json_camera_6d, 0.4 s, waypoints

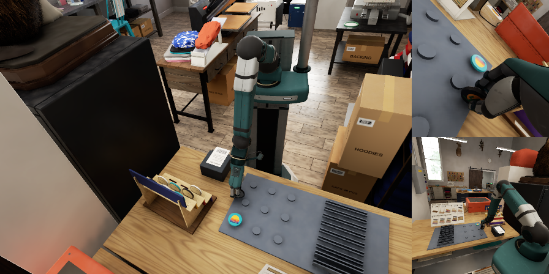R 139 244 1076, 10 76 65, -41 63 -67, 11, tips 15 34 124, 24 59 125, 6 60 126. Base. Camera 1845, -13 -72 -68
{"arm": {"position": [0.139, 0.244, 1.076], "rotation": [0.908, 0.194, -0.372, -0.406, 0.626, -0.665], "gripper": 0.011, "thumb": [0.015, 0.034, 0.124], "index": [0.024, 0.059, 0.125], "middle": [0.006, 0.060, 0.126]}, "base": [0.000, 0.000, 0.000]}

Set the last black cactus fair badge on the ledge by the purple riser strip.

{"arm": {"position": [0.139, 0.236, 1.066], "rotation": [0.908, 0.193, -0.372, -0.406, 0.626, -0.665], "gripper": 0.011, "thumb": [0.015, 0.034, 0.124], "index": [0.024, 0.060, 0.125], "middle": [0.006, 0.060, 0.126]}, "base": [0.000, 0.000, 0.000]}
